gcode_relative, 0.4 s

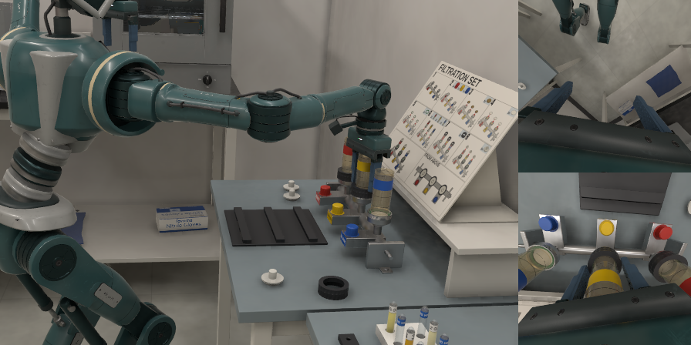R 470 -557 889, 0 0 -100, 35 94 0, 58. L 308 185 1120, 0 0 -100, 0 100 0, 110. Base. Camera -724 -1324 1391, 69 64 -33, 69 -72 5

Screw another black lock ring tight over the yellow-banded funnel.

T1 G91 G1 X0.0 Y0.0 Z0.0 A0.0 B0.0 C-42.7 S55.5
